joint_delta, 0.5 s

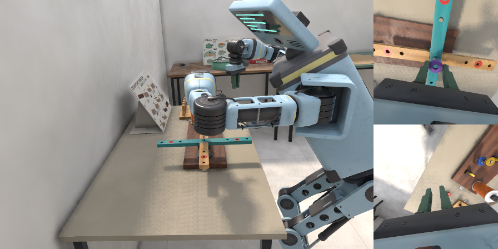R joints 128 71 -77 122 -78 104 -97, 411 -340 211, 0 1 -100, 50 87 1, 20. L joints 124 33 -84 108 94 -96 86, 476 121 154, 0 0 -100, -18 98 0, 32. Torso joints 346. Base. Camera 181 1138 617, 31 -87 -38, -95 -31 -7

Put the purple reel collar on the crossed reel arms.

R501500500500501501500500 L497500484503493517501468
